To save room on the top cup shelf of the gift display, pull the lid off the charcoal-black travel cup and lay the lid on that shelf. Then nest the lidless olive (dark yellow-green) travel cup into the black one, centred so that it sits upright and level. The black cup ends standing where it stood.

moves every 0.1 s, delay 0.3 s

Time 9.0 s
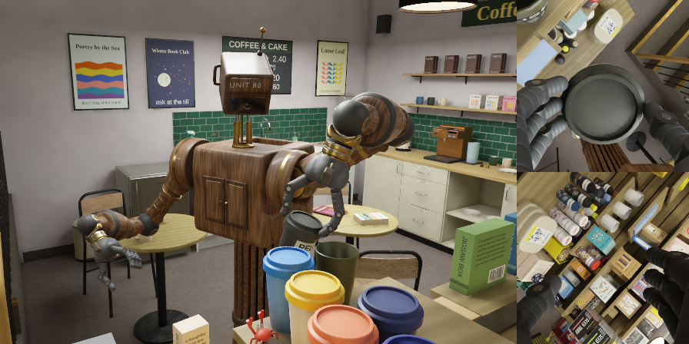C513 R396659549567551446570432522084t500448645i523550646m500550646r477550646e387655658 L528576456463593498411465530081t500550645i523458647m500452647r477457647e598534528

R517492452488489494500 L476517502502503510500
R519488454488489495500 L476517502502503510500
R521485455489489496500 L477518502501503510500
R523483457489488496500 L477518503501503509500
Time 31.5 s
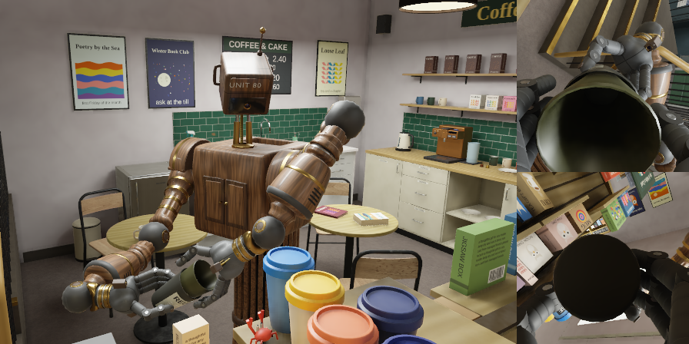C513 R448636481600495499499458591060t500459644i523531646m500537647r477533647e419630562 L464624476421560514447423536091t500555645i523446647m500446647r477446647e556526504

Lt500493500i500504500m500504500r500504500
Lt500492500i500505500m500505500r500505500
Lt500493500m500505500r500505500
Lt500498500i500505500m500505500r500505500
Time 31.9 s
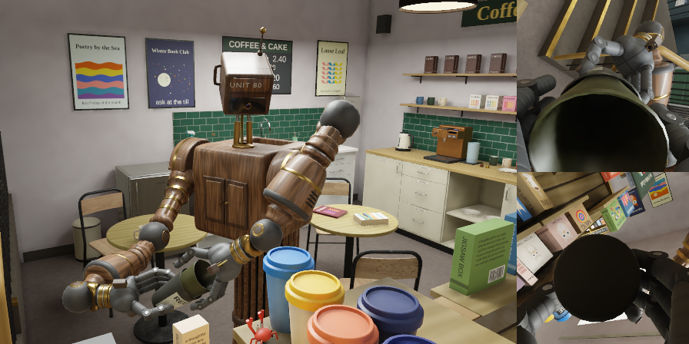C513 R449635481600495499499458591060t500459644i523531646m500537647r477533647e419630562 L462625477421560513449423539091t500556645i523446647m500446647r477446647e554526503

Li500505500m500505500r500505500
Li500505500m500505500r500505500
Lt500498500i500505500m500500501r500505500
Lt500497500i500505500m500499500r500505500
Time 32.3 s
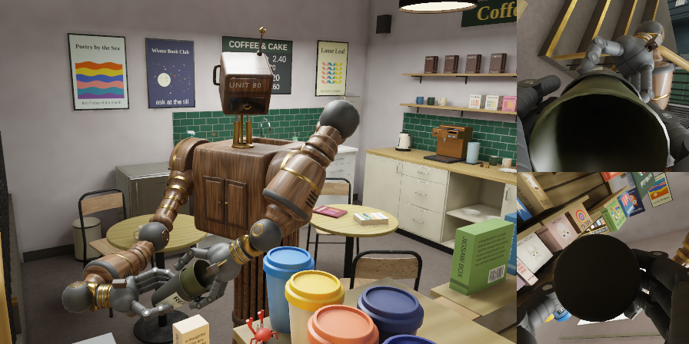C513 R448636481600495499499458591060t500459644i523531646m500537647r477533647e419630562 L462625477421560513449423539080t500549645i523451647m500451646r477451647e554526503

Lt500496500i500505500r500505500
Lt500496500i500505500r500505500
Lt500496500i500505500r500501500
Li500505500
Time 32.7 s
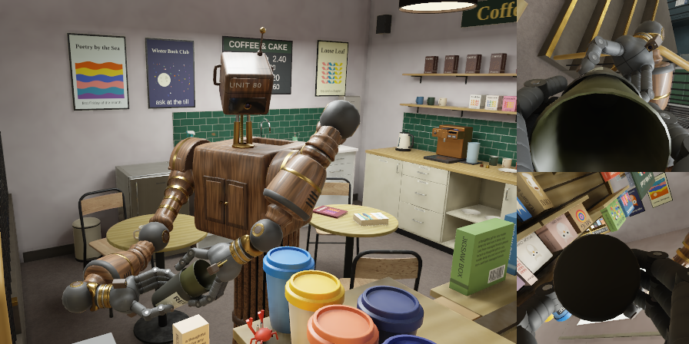C513 R448635481600495499499459591060t500459644i523531646m500537647r477533647e419630562 L462625477421560513449423539078t500548645i523458647m500452647r477457647e554526503

Lt500499500i500501500m500501500r500501500
Lt500491499i500504499m500505500r500506499
Lt500481498i500509499m500510500r500511499
Lt500475495i500513498m500514499r500514498
Lt500476496
Lt500475495i500515498m500515499r500516498
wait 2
Rt500513499i500493499m500493500r500493499
Rt500501500i500499500m500499500r500499500
Rt500499500i500501500m500501500r500502500
Rt500498500i500503500m500503500r500503500
Rt500497500i500504500m500504500r500504500
Rt500494500i500511500m500507500r500509500
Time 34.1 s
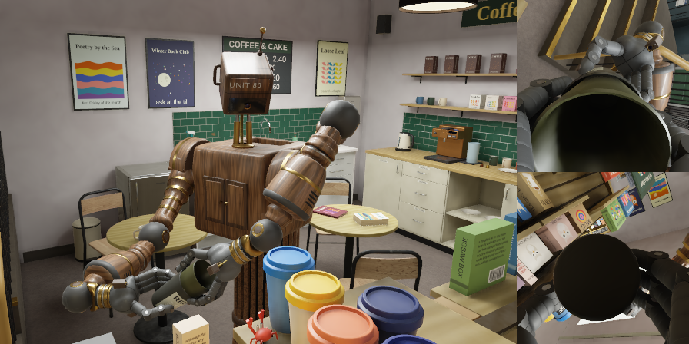C513 R448635481600495499499459591061t500458645i523532646m500537647r477534647e419630563 L462625477421560513448423538071t500543645i523462646m500454646r477460646e554526503

Rm500505500
Rt500498500i500508500
Rt500501500
hold
Rt500493500i500510500m500509499r500509499 L503497500
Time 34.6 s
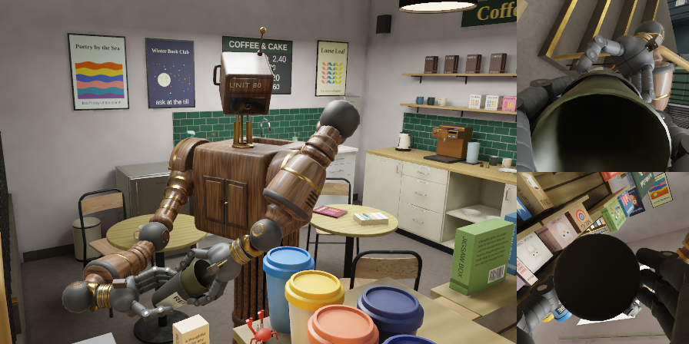C513 R448635481600495499499459591074t500452645i523542646m500544647r477543647e419630563 L462625477421560513448423539071t500543645i523462646m500454646r477460646e554526503

Rt500484500i500518500m500517499r500518499 L507494499
Rt500476500i500524500m500520500r500520500 L513488496
Rt500479501i500521500m500521500r500521500 L521481493
Rm500514500r500514500 L528477490
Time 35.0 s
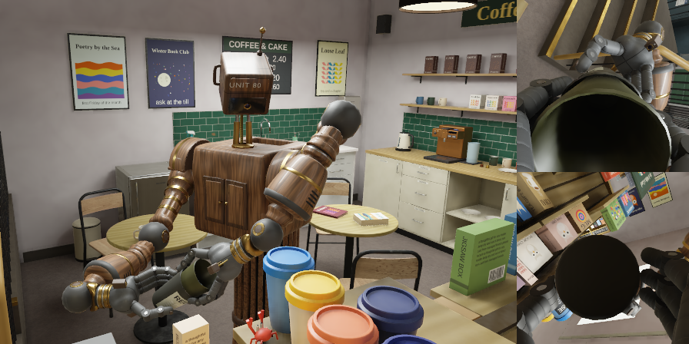C513 R448635481600494499499459591080t500450645i523548647m500548647r477548647e419630562 L463625477421560513448423539071t500543645i523462646m500454646r477460646e555526504

Ri500507500m500509500r500509500 L531476488501501499500
Rt500495499m500504500 L532477485
Rt500497499i500501500r500501500 L534476480500500498500
L537475477500500497500
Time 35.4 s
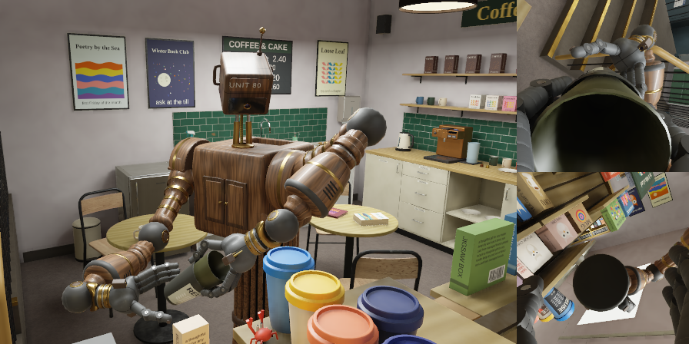C513 R448635481600494499499459591124t500429646i523572647m500570647r477570647e419630562 L471618474421560513449423539071t500543645i523462646m500454646r477460646e572531507

L538473477501500496500
L538470478500499496500
L537467480499499496500
L536466483499498496500
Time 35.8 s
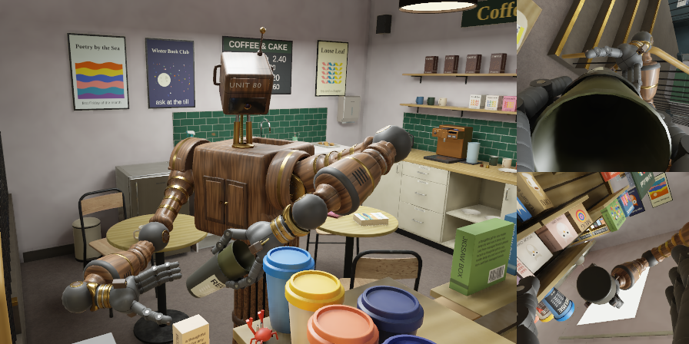C513 R448635481600495499499459591126t500425645i523574647m500574647r477574647e419630562 L488606464423562513446425538071t500543645i523462646m500454646r477460646e591543512

L536464485499497494500
L537465486498496492500
L538467486497494489500
L540470486497493487500
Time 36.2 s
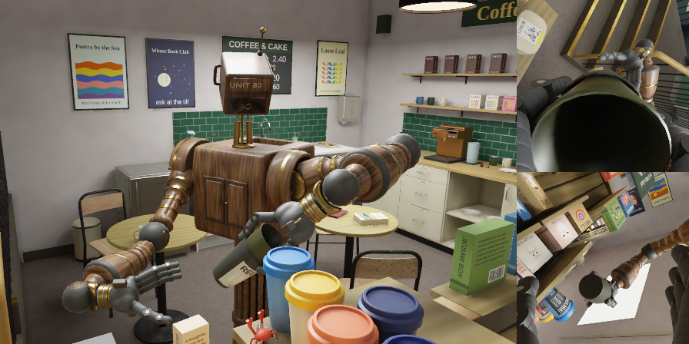C513 R448635481600495499499459591126t500424645i523574647m500574647r477574647e419630562 L502594455426566511442428538071t500543645i523462646m500454646r477460646e599549516

L543475485497493486500
L544480484497493485500
L545484482498494484500
L546487481498494483500
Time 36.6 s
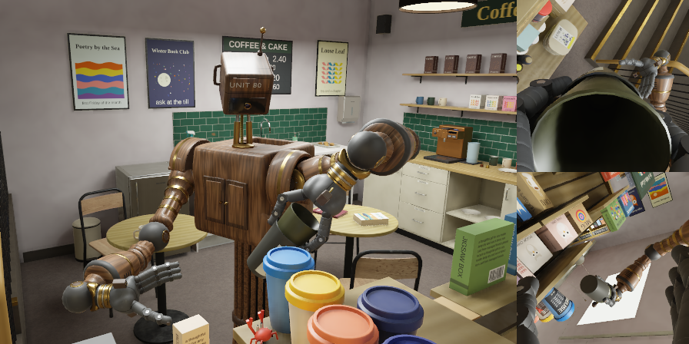C513 R448635481600495499499459591126t500424645i523574647m500574647r477574647e419630562 L522579447438579500426442534071t500543645i523462646m500454646r477460646e600544521

L545490480498494483500
L545492480498494484500
L545495479498494484500
L545497478498494484500
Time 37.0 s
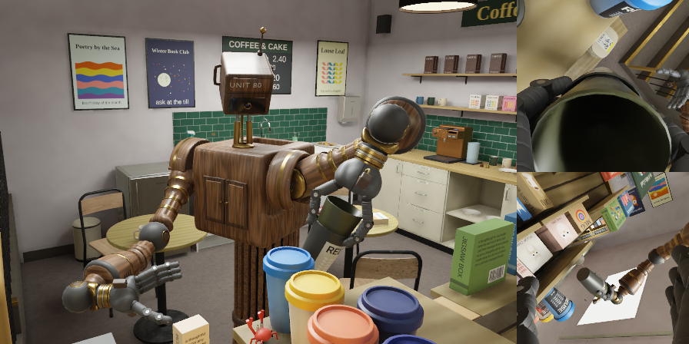C513 R448635481600495499499459591126t500424645i523574647m500574647r477574647e419630562 L542574438459591492411462527071t500543645i523462646m500455646r477460646e596537523

L544500478498495484500
L540503480499496486500
L531505484499497489500
L521507489499498492500
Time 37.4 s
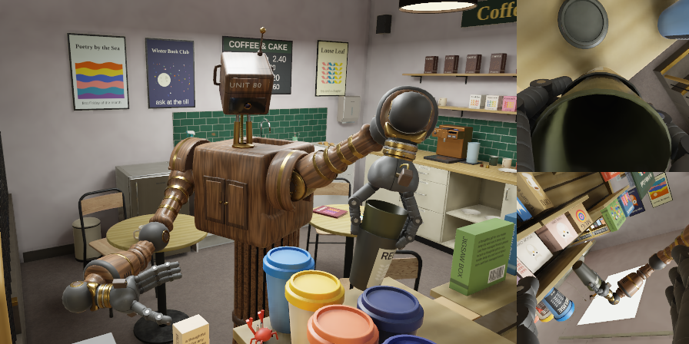C513 R448635482600495499499459591126t500424645i523574647m500574647r477574647e419630563 L560573430479597487404482520071t500543645i523463646m500455646r477460646e590533520

L511508495
L504509499500499498500
L501508501
L499506501
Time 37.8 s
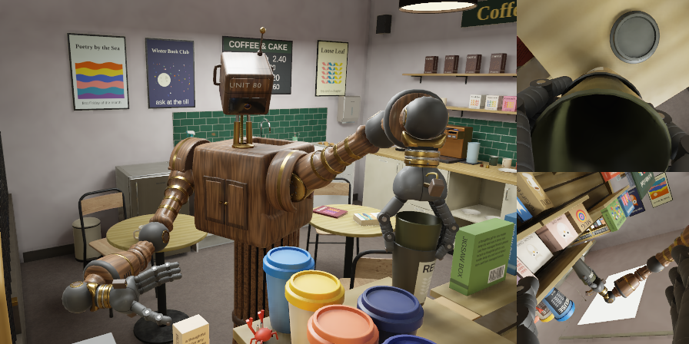C513 R448636481600495499499458591126t500424645i523574647m500574647r477574647e419630563 L575576422497599485401499515071t500543645i523463646m500455646r477460646e586533515

L499503500
hold
L500500501
hold
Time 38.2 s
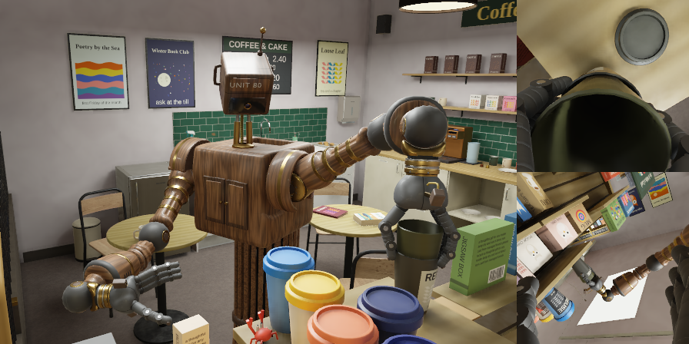C513 R448635481600495499499459591126t500424645i523574647m500574647r477574647e419630562 L576579421498599485401500514071t500543645i523463646m500455646r477460646e587535515

Lt500483498i500509499m500509500r500510499
Lt500496500i500502500m500502500r500502500
Lt500501500i500499500m500499500r500499500
Lt500502500i500498500m500497500r500498500
Lt500503500i500496500m500496500r500496500
Lt500505500i500493500m500495500r500494500
Lt500509500i500487500m500493500r500491500
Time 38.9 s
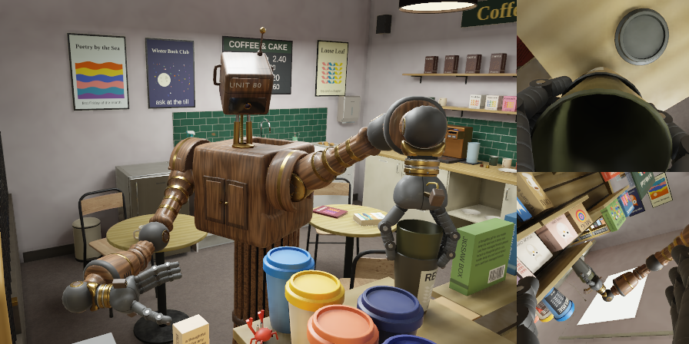C513 R448635482600495499499459591126t500424645i523574647m500574647r477574647e419630562 L576579422498599485401500514072t500544645i523462647m500454646r477459646e587535515

Li500490500m500497500
Lt500505500m500499500
Lt500501500m500502500
hold
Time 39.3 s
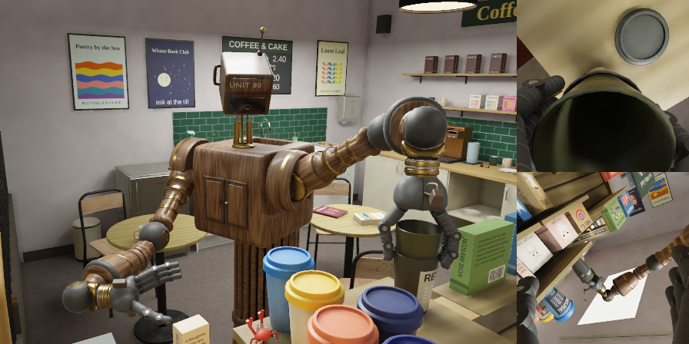C513 R448635481600495499499459591126t500424645i523574647m500574647r477574647e419630562 L576580422498599485401500514083t500549645i523455647m500449647r477453646e587535515

Lm500501500
L500498500t500505500i500495500m500496500r500495500
L500494500t500514500i500487500m500487500r500487500
L500487501t500522500i500479500m500479500r500479500
L500478501t500517501i500486501m500486501r500485501
L500472501t500510500i500492500m500492500
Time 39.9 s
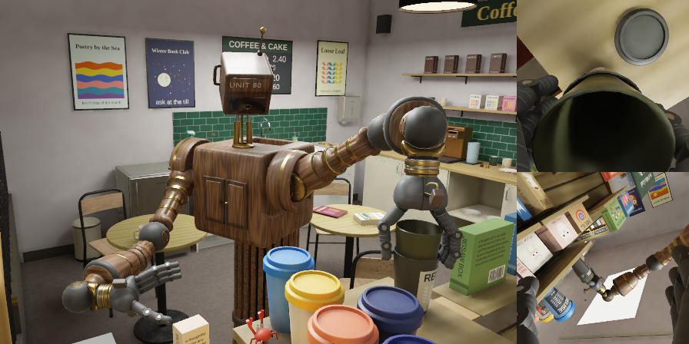C513 R448635481600495499499459591126t500424645i523574647m500574647r477574647e419630562 L576579421498599485401500514088t500553645i523448647m500448647r477448646e587535515

L500469501t500504500i500496500m500496500r500496500
L499469504t500503499
L496469512
L495470520
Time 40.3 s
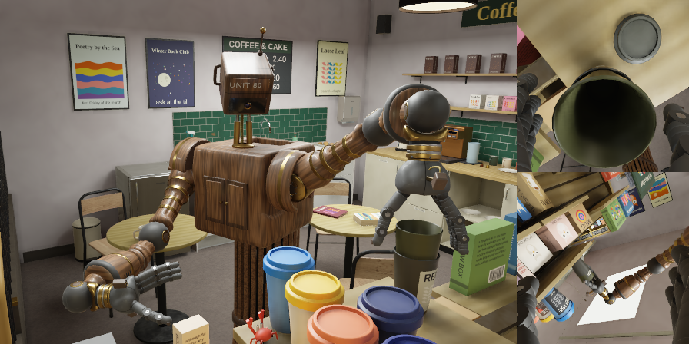C513 R448635481600495499499459591126t500424645i523574647m500574647r477574647e419630562 L576571421498599485401500514126t500573646i523429647m500429647r477429647e583531514

L495472524
L495476523
L496483516
L497491509
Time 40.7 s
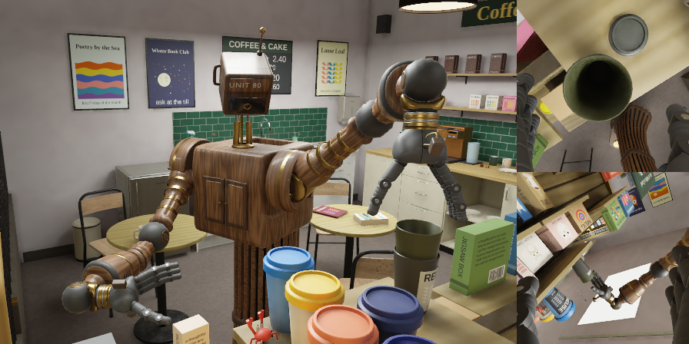C513 R448636481600494499499458591126t500424645i523574647m500574647r477574647e419630562 L575558426498599485401500514126t500575645i523426647m500426647r477426647e580526517

hold
L500500500
hold
hold
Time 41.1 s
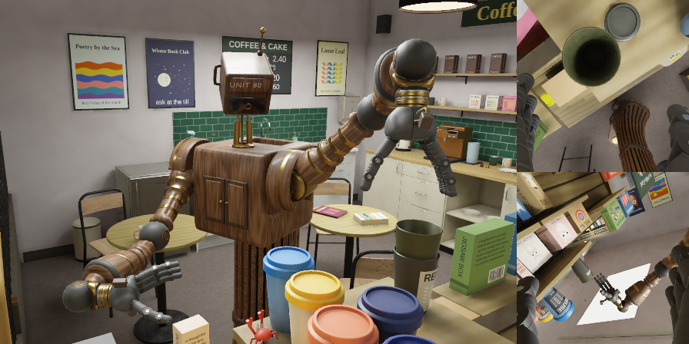C513 R448635482600495499499459591126t500424645i523574647m500574647r477574647e419630562 L573550434498599484401500514126t500576645i523426647m500426647r477426647e581523522

hold
hold
hold
hold
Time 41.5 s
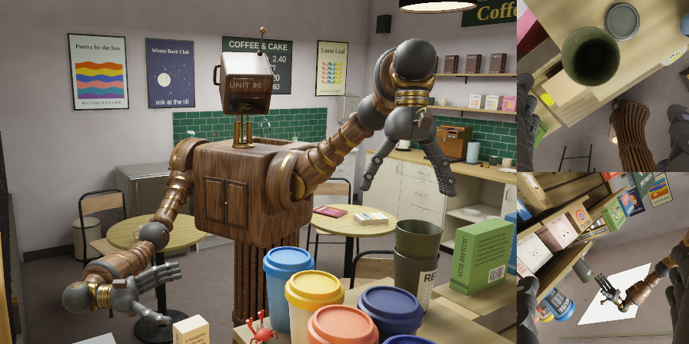C513 R448635481600495499499458591126t500424645i523574647m500574647r477574647e419630562 L573550433498599485401500514126t500576645i523426647m500426647r477426647e581523522

hold
hold
hold
hold
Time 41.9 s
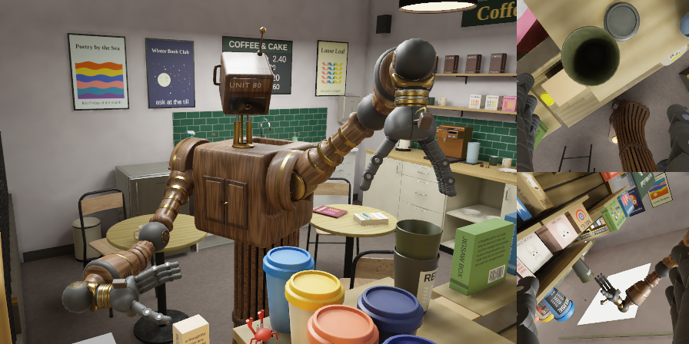C513 R448635481600495499499459591126t500424645i523574647m500574647r477574647e419630562 L573550434498599485401500514126t500576645i523426647m500426647r477426647e581523522

hold
hold
hold
hold
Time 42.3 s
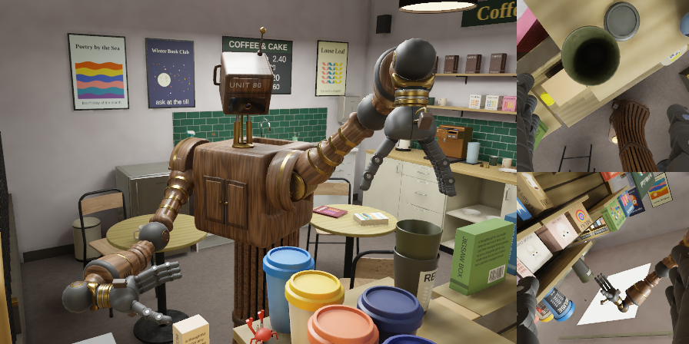C513 R448635482600495499499459591126t500424645i523574647m500574647r477574647e419630562 L573550434498599485401500514126t500576645i523426647m500426647r477426647e581523522

hold
hold
hold
hold
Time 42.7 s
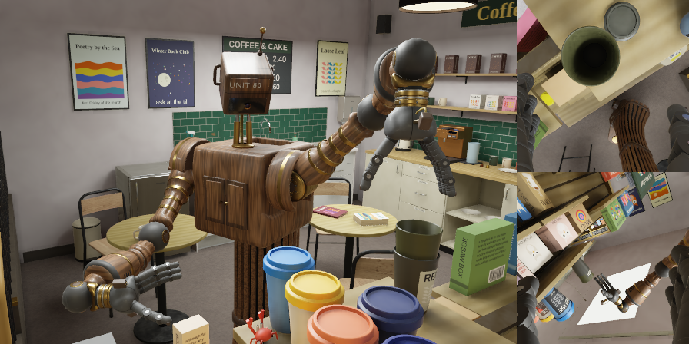C513 R448635481600495499499459591126t500424645i523574647m500574647r477574647e419630562 L573550434498599485401500514126t500576645i523426647m500426647r477426647e581523522

done
